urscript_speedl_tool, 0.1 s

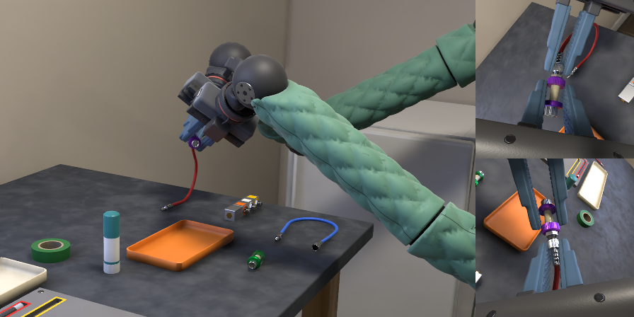R -73 342 1413, -33 55 -77, -77 -63 -11, 12. L -62 336 1370, -51 61 61, 82 57 11, 21. Camera 1352, 1 26 97, 100 -4 0

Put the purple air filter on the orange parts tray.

speedl(in_tool([0.002, 0.001, -0.004, -1.57, 0.00, -1.58]), a=5) # right
rq_move(255) # right
speedl(in_tool([0.003, 0.000, -0.001, 0.00, 0.00, 0.00]), a=5) # left
rq_move(255) # left
